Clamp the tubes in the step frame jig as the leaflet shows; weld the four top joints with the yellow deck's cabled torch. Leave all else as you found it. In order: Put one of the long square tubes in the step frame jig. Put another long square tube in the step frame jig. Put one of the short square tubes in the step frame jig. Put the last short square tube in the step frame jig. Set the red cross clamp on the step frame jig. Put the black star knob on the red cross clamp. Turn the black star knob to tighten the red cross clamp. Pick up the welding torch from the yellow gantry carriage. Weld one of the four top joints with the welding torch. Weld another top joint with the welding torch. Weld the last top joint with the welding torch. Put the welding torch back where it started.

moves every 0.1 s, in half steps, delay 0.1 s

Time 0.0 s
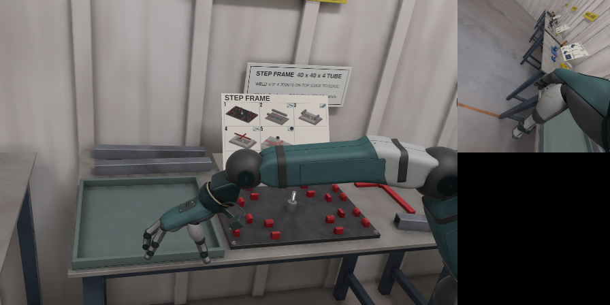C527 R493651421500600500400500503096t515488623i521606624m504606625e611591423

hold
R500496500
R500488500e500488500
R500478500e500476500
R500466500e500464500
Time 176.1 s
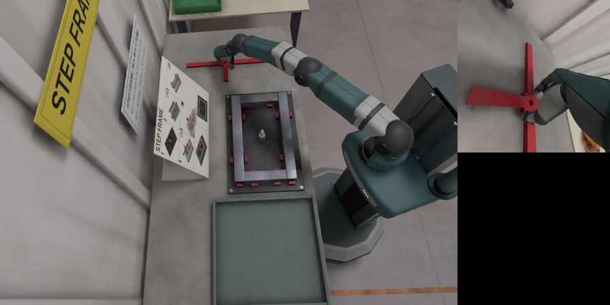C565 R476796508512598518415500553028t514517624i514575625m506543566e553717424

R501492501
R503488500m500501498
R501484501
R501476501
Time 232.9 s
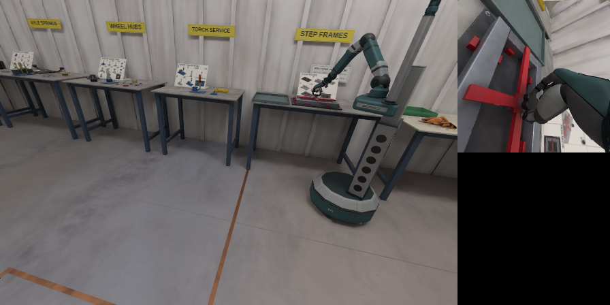C528 R728592751525593528426500567026t515520624i515578625m506544574e758473669

Rt500504500
Rt500504499i500495499
Rt501514496i502483497m500500498
Rt502525493i503473494m500500497
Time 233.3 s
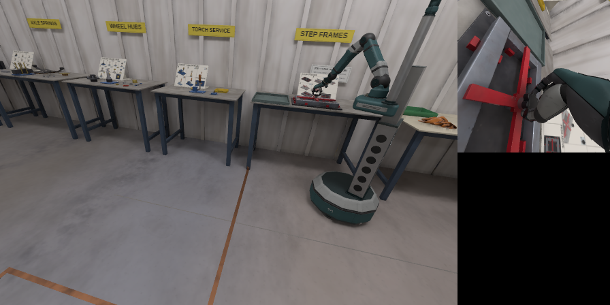C528 R728592751525593528426500567023t515523624i515576625m506544574e758473669

Rt502528491i504471492m500500497
Rt502529491i504471492m500500497
Rm500500497
Rm500500497
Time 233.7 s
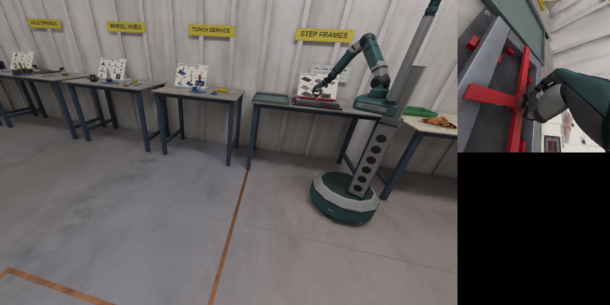C528 R728592752525593528426500568021t516524624i515575625m506544569e758473669

Rm500500497
R497500501498504503500
R498498503489516510500m500500497
R500498504485524517500
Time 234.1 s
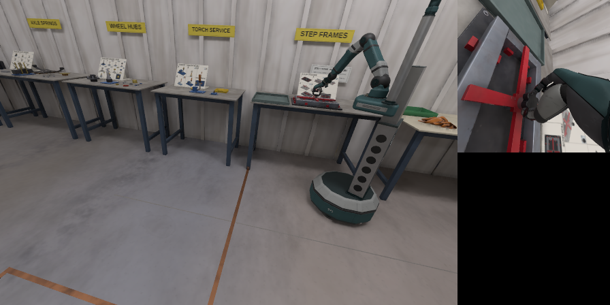C528 R728592752523594524430500571021t515524624i516575625m506544566e758473669

R500498504484528518500t502526492i502474493m500500497
R501498506486530519500t504528491i502473492m500501498
R503498507486532519500t508529491i503472492m500501498
R504496505487534520500
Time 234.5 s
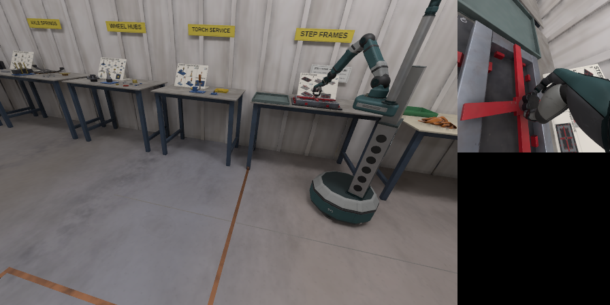C528 R728592752514599509446499584020t510524624i515572625m506545563e759474670

R502498504489534522500i504475493
R503498502489534522500
R505498503491536523500t514529490i501476492
R505498503493536524500t517529490
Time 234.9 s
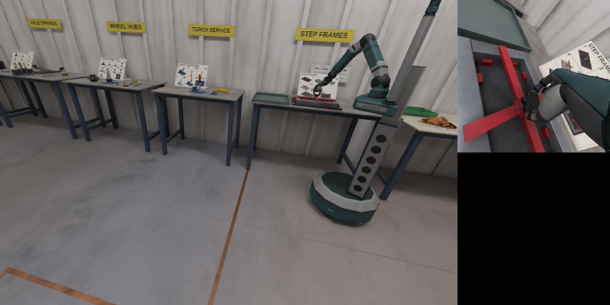C528 R727592752497600500471499596018t503525623i518570625m506545562e760474670

R508498502494536525500t520532490i501473491
R511498502494536525500t524532490
R512498503496536526500t527533490
R513500501499536525500t529533489i501472490
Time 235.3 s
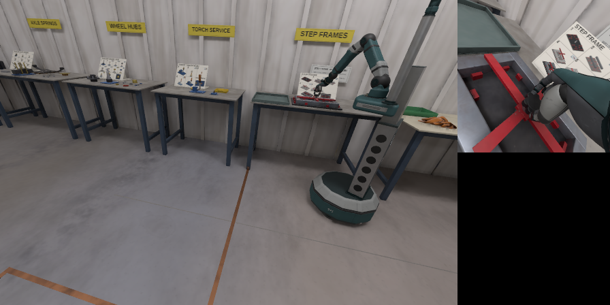C528 R727592752480598499494500600015t498528621i518570625m506545562e760473670

R513500501500534526500
R515502502500534526500
R516502500501532524500
R514502499503530525500
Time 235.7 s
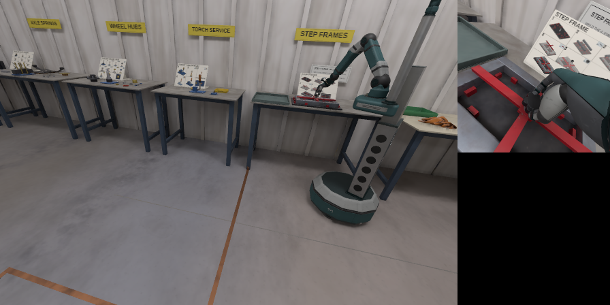C528 R727592752466594504511500599016t500528622i514572626m506545562e761473670

R515504498505528526500
R514504499505524522500
hold
hold
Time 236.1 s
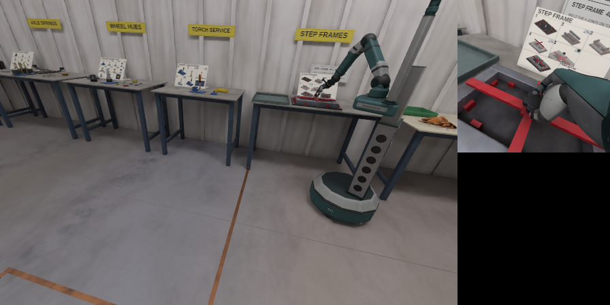C528 R727591752456589511523500597015t499529621i514573625m506545562e761473670

R515504502
hold
hold
R516504500504514512500
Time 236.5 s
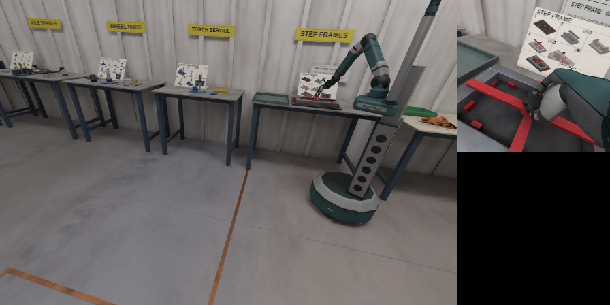C528 R727591752456589511523500597015t499529621i514573626m506545562e761473670

R517506499507522523500
R518506497509526527500
R520508498509524527500
R522508499510522525500
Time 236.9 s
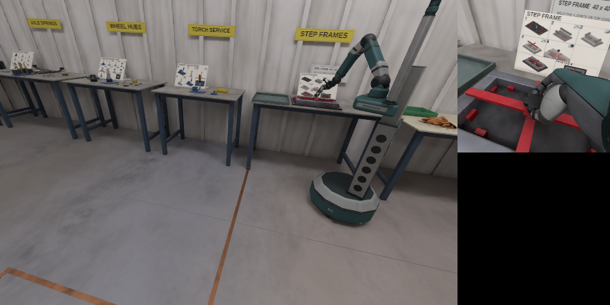C528 R726591751444580521536500593014t497532620i514577626m506545562e761474671

R522508499510522525500
R523510500510520525500
R523510500512518522500t520524494i506462488
R523510505509514515500
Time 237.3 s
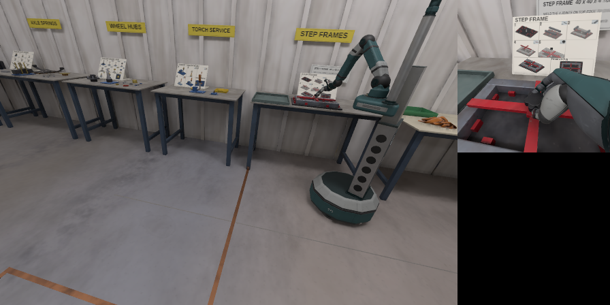C528 R726591751436571530543500590012t496535619i514579626m506545562e760476673

R523508505
hold
hold
hold
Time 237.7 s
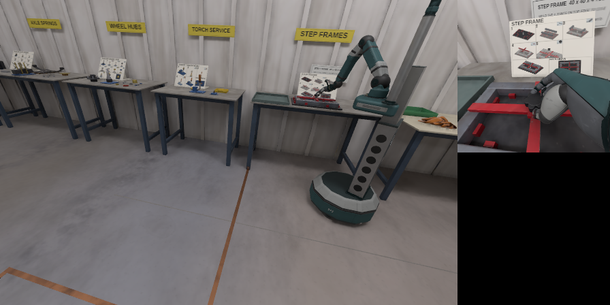C528 R726591751435569532544500590012t496534619i517577626m506545562e760476674

hold
R499500502500500500500
hold
R502502501
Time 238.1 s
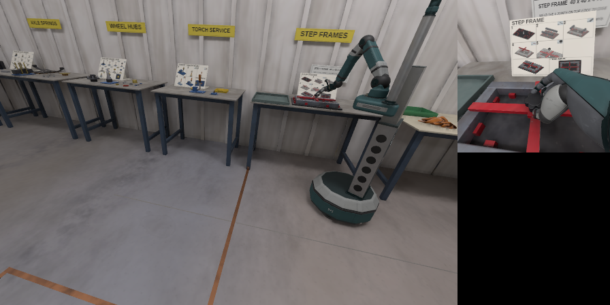C528 R726591751436570530543501590012t495535619i516578626m506545562e760476673

hold
R502502501
Rt518522495i503465490
R508504502501502498500t510510499i501481497
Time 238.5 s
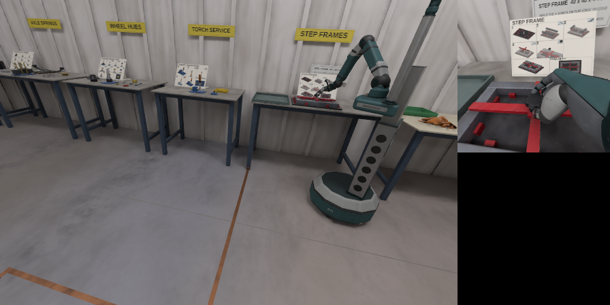C528 R726591751436570531544501590011t495536619i517579626m506545562e760476673

R516508505500502496500t500499500i499500500
R517510506500500493500t499497500i499502500
R516508505498498492500t499496500i499504500
R513506506495498492500t505482502i499510499m500499503
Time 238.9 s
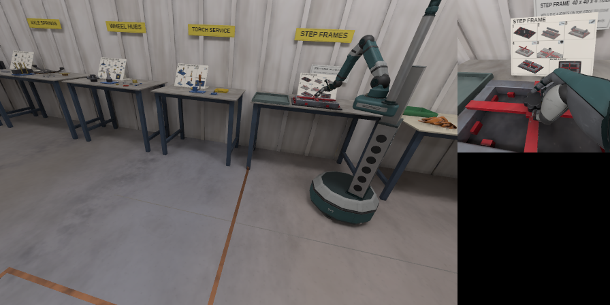C528 R727592751439574529542500591019t496530620i517582627m506545562e761476673

R509500505495496492500t512472503i498516498m500498507
R503498502496494491500t514475503i499509499m500498507
R502498501497492489500t513489502i499499499m500500506
R499498502495488485500i500494500m500501505
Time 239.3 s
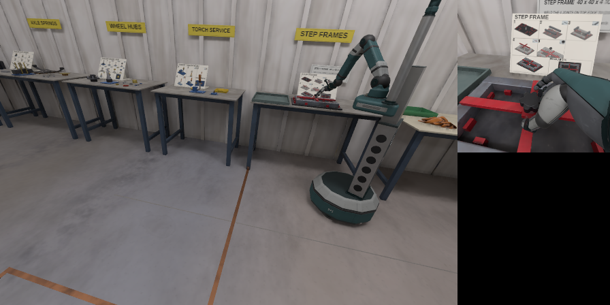C528 R729592752443578524539500592049t510504623i515593625m506543570e762475672

R498496503492484479500t505502501
R497496505491480473500i500498500m500500502
R495498504492476471500m500500501
R493498503493474472500
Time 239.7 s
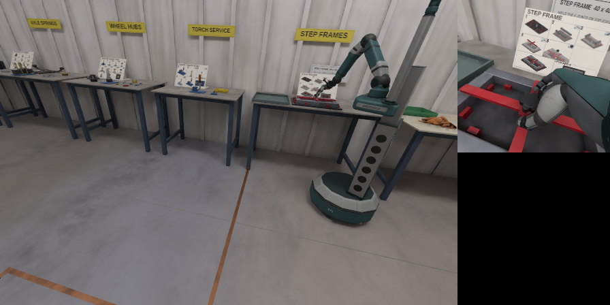C528 R729592752457590511523499597046t515505624i515588625m506544574e762473671

R494498501493472472500
R494496501495472474500
R494498501497470475500
R494498501500470474500
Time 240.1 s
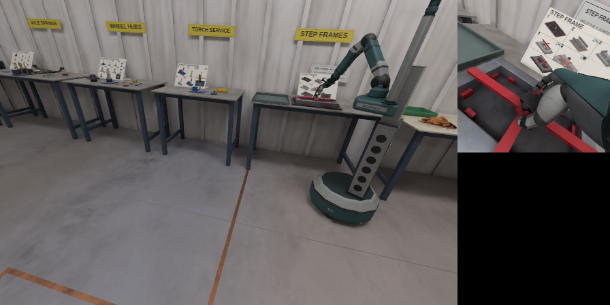C528 R728592752472596502506500600046t515505624i515588625m506544574e761473670

R494498501500470477500
R494498501500470477500
R496500500503468476500
R496500500505468477500
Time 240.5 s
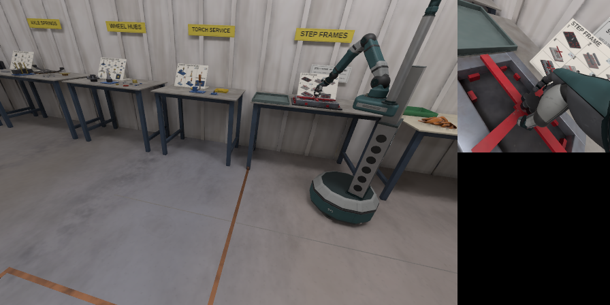C528 R728592752491600499480499598046t515505624i515588625m506544574e760473670

R496500500506468478500
R496500500505470480500
R495500497506470478500
R495500497508468479500
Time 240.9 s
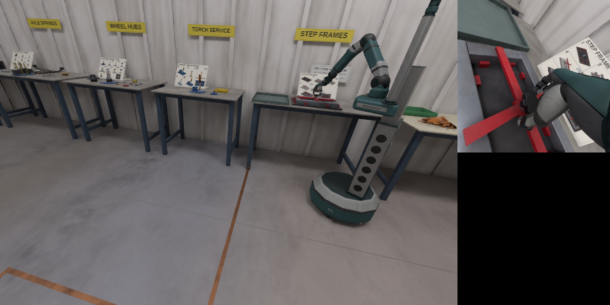C528 R728592752504600502461500592046t515505624i515588625m506544574e760474670

R495500497510468480500
R497502498511470481500
R498502496514470481500
R498502496514470481500
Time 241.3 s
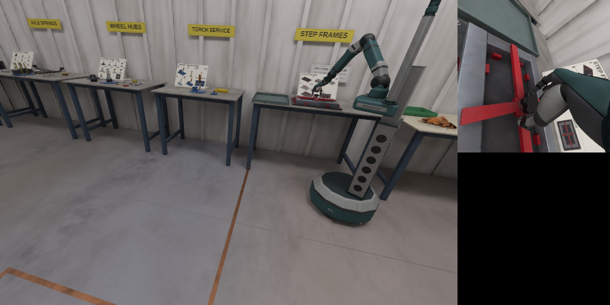C528 R728592752517598513441499581046t515505624i515588625m506544574e759473670

R496500495514470481500
R496502495516470482500
R499502494518472483500
R500502496516478486500
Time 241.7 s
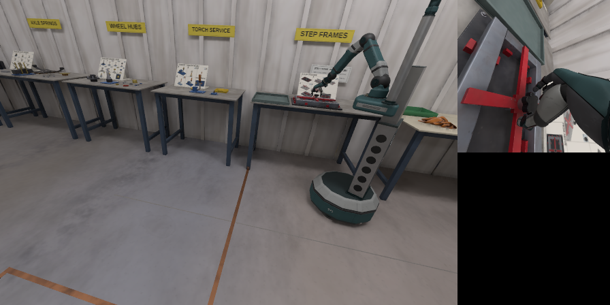C528 R727592751526591531424500565046t515505624i515588625m506544574e758473669

R499500497511484490500
R498500499506492494500
hold
hold
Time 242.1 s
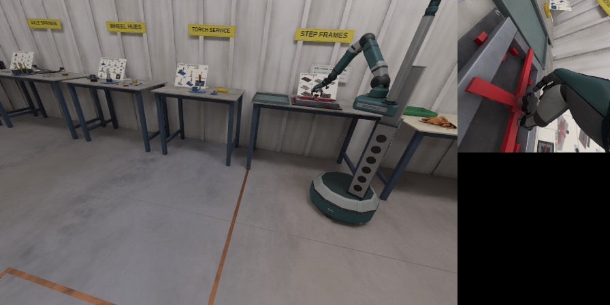C528 R727592751527589536420500561046t515505624i515588625m506544574e758473669

R500500500500500500500t500505500i500494500
hold
Ri500494500
Rt500504500i500495500
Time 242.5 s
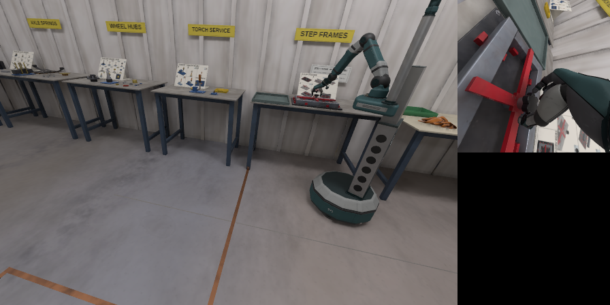C528 R727592751527589536420500560038t515510624i515582625m506544574e758473669

Rt500504500i500495500
Ri500495500
Rt500504500i499495500
Rt500504500i499496500
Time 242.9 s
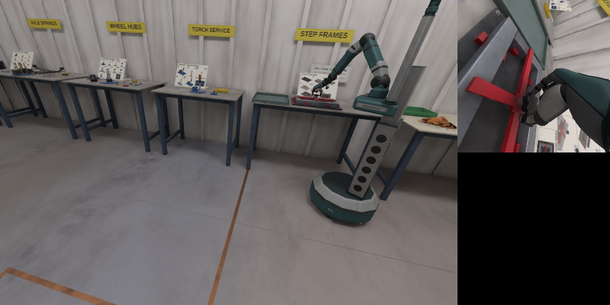C528 R727592751527589536420500561031t515514624i515576625m506544574e758473669

Rt500504500i500495500
Rt500504500i500495500
Rt500499500i500495500
Rt501506499i501494499
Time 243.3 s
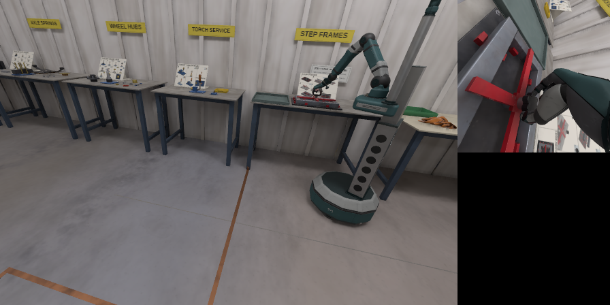C528 R727592751527589536420500561027t515516624i515572626m506544574e758473669

Rt501518497i502484496m500500497
Rt503529493i504474492
Rt503530492i504473491m500500497
Rt503531491i504471490m500500497
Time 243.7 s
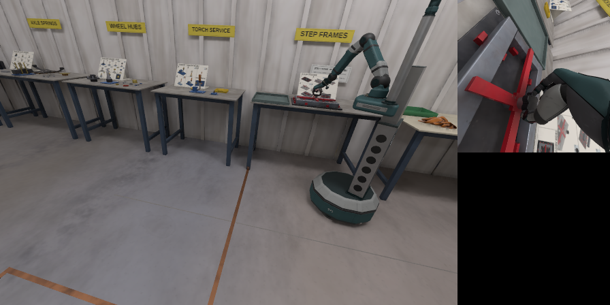C528 R727592752527589536420500561023t515519624i516570625m506544571e758473669

R500500500499502502500m500500497
R501500503494510506500m500500497
R502498504488518512500m500500497
R503498507483524516500
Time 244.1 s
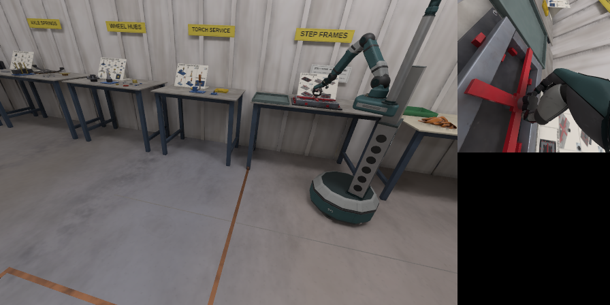C528 R727592751526592530424499565023t512519624i515570625m506544567e758473669

R505498508483526516500t507531491m500500497
R506498506482528517500
R507498507484530518500
R510498506484532518500t514532491i504473491m500501498
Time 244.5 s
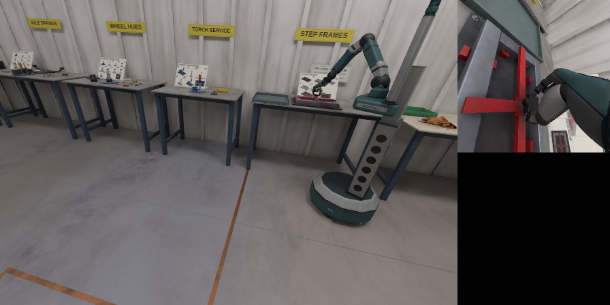C528 R726592751518597516438499578024t507518624i515569625m506544564e758473669

R512498507486532519500
R514500508486534519500
R515500507487534520500t518533491
R516502508489536522500
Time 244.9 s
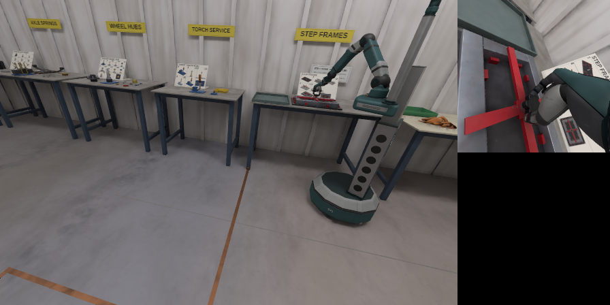C528 R726592751504600504459499591016t515525623i517567625m506545563e759473670

R522502506489536522500t506528491i503472489
R524502507491536523500t508528491i503471489
R524504507491536523500t510528491
R526504507494536522500
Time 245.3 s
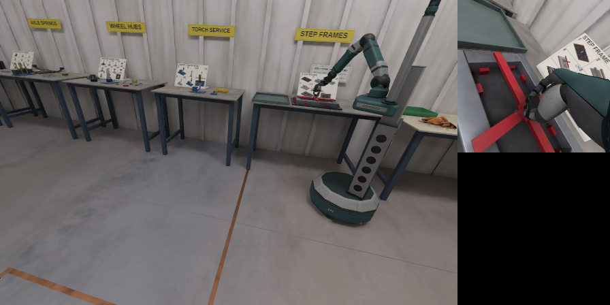C528 R725592751491600499479499598015t511525623i518565625m506545563e759473670

R526504507495536523500t513529490
R527504505497534524500
R527504505498532522500t508528491
R527502505498522515500
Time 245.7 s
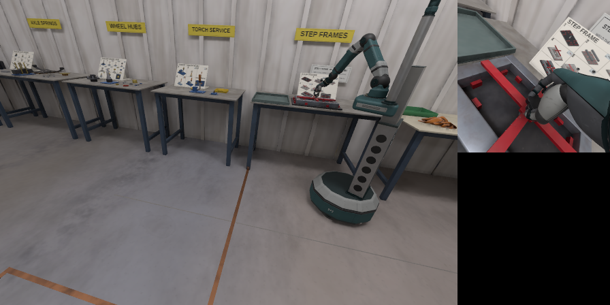C528 R725592752475597501499499600014t507525623i520564625m506545563e760473670

hold
hold
hold
hold
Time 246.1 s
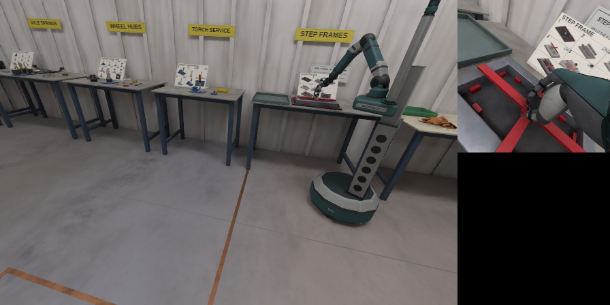C528 R725592752473596501502500600014t505525623i520563625m506545563e760473670

R527502505501502498500t509520496i500481493
R527500505500498496500t502506499i499495498
R526500507499500497500t499499500i499501500
Rt498497499i499503500
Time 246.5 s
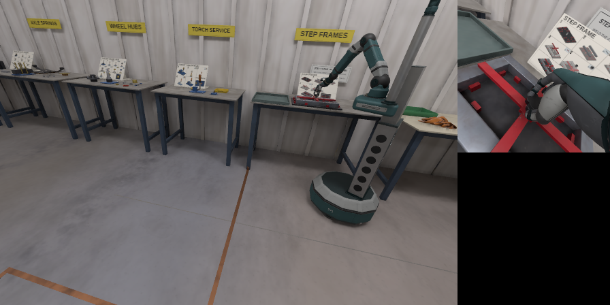C528 R725592752476597500499500600017t507523623i522564625m506545563e760473670

Rt499496499i499505500m500500501
R524496503t504484500i497521500m500499505
R521480504t507481501i492531499m500498507
R513460501500502500500t507486501i491529497m500499507
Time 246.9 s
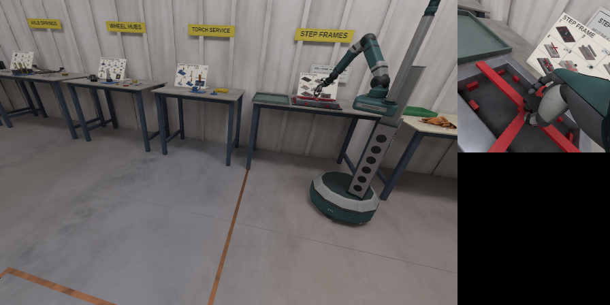C528 R728590752476597500501500600040t509509623i520585626m506543567e761472669

R495436492502498501500t505494501i495510499m500500506
R481422481504496500500i499497501
R466428460508492502500m500500503
R449444441510488506500t501500500i500495500
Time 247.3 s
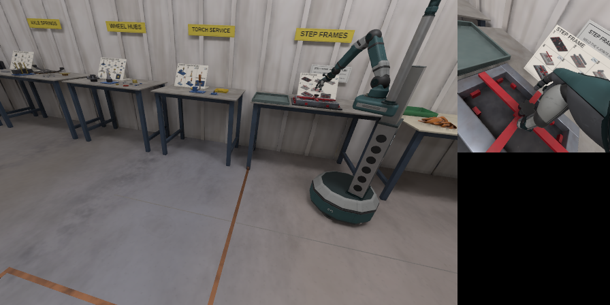C528 R725576748474597502497497600050t514503624i515592625m506543573e763465659

R436460428512484507500i500498500
R431470425512482507500
R432478423514480508500
R430480422514480508500
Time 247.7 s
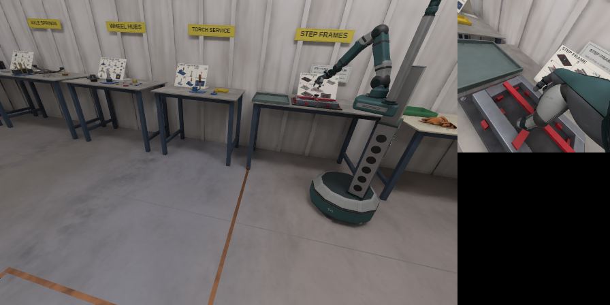C528 R712569733469595508486487598049t515503624i515590625m506543574e763460647

R429480421513480510500
R428478423512480512500
R429480424512480512500
R433482429510480511500
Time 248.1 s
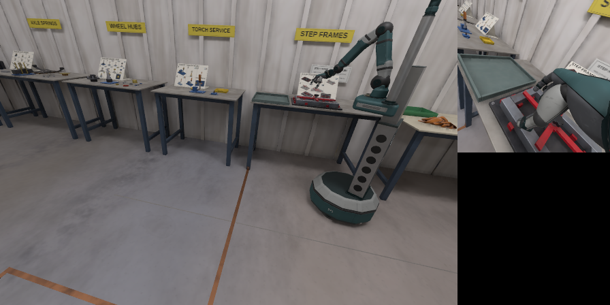C528 R698564718461591512473476593049t515503624i515590625m506543574e763458639

R445486440508482510500
R459490456506488506500
R475494475502492504500
hold
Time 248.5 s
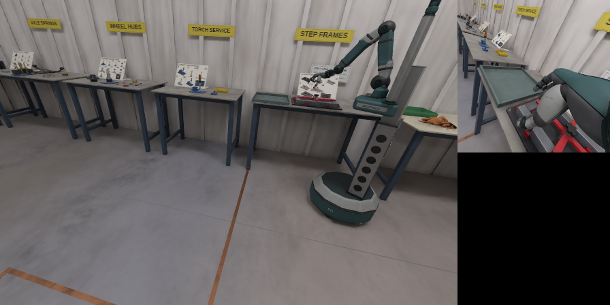C528 R690562709456589513466470589049t515503624i515590625m506543574e763457636

hold
hold
hold
hold
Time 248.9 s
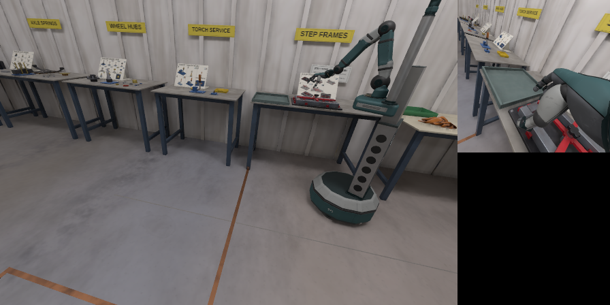C528 R689562709455589512466470589049t515503624i515590625m506543574e763457636

B497500501
B488500501
B475500500
B461500499
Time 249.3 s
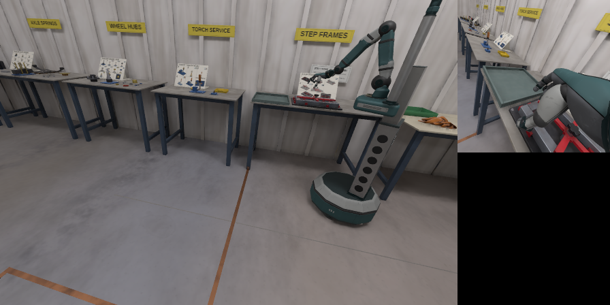C528 R693562704456589512466471589049t515503624i515590625m506543574e766457632

B450500498
B442500498
B437500498
B435500499
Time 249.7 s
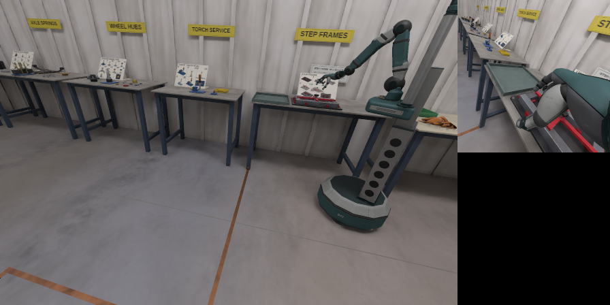C528 R711562686455589512466471589049t515503624i515590625m506543574e782457616

B436500499
B441500499
B449500499
B459500499
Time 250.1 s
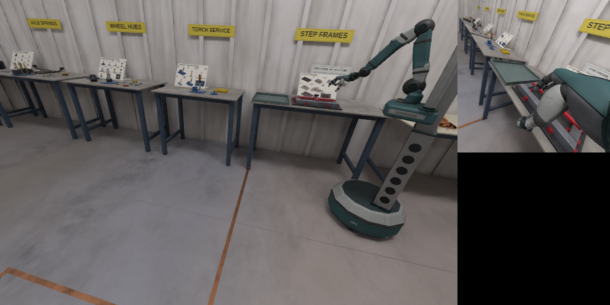C528 R727562671455589512466470589049t515503624i515590625m506543574e800457598

B471500499
B484500500
B496500502
B505500508
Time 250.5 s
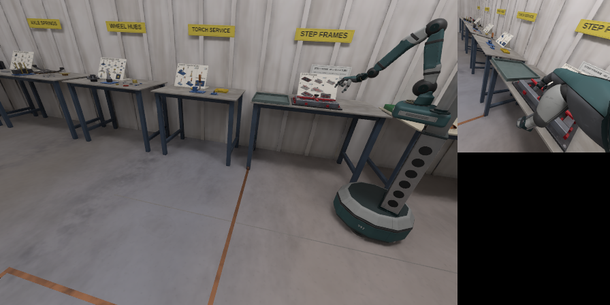C528 R732562666455589512466470589049t515503624i515590625m506543574e805457593

R499502502 B511500516
B516501525
B521501533
R497500501 B526501539
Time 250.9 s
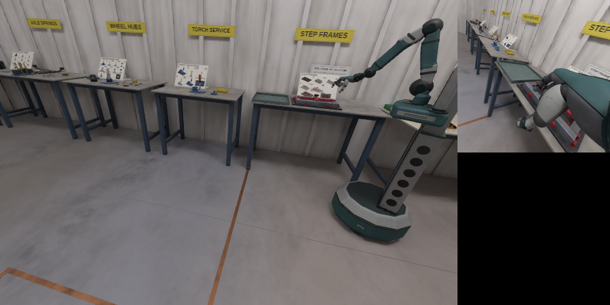C528 R722562663455589510461470587049t515503624i515590625m506543574e799457595

B531501545
B535502552
B539502559
R498500499 B542503564
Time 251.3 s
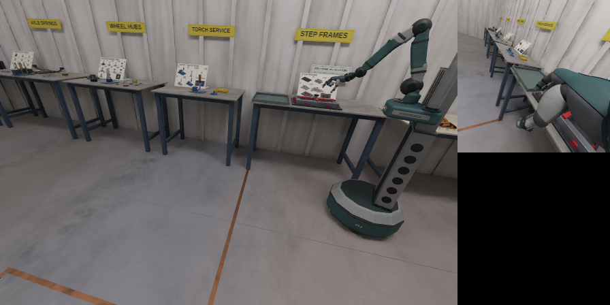C528 R697562656454589503448471580049t515503624i515590625m506543574e785457600

B546503569
B549503573
B552504576
B554504581
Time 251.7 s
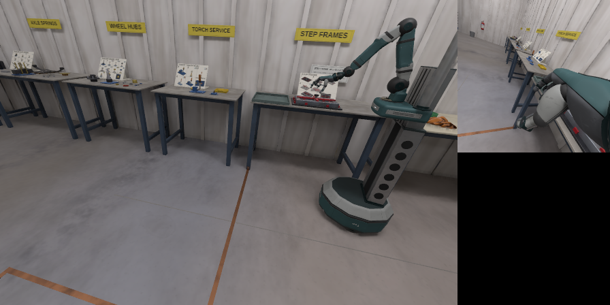C528 R662562636455589491430471565049t515503624i515590625m506543574e763457602

R499500497 B556505583
B557505585
B558505585
B558505585
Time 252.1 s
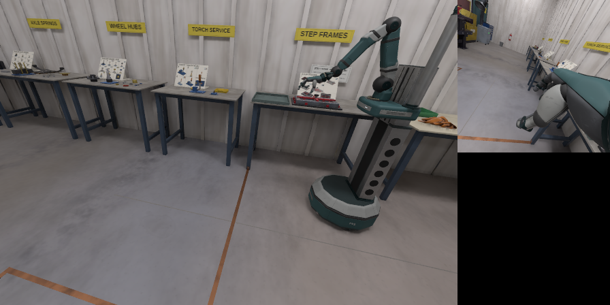C528 R634562610458589482418471549049t515503624i515590625m506543574e737457599

B558505586
B557505585
B556505582
B554505580
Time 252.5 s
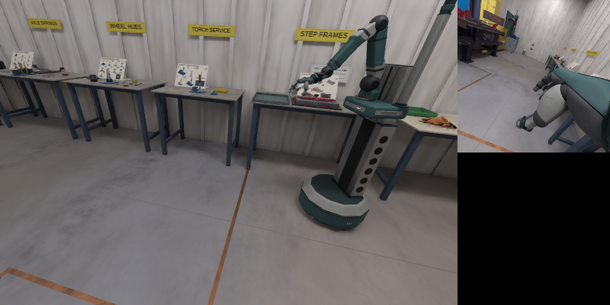C528 R611562575464589472408471526049t515503624i515590625m506543574e713457590

B552504577
B549504572
B546504568
R502500501 B543503564
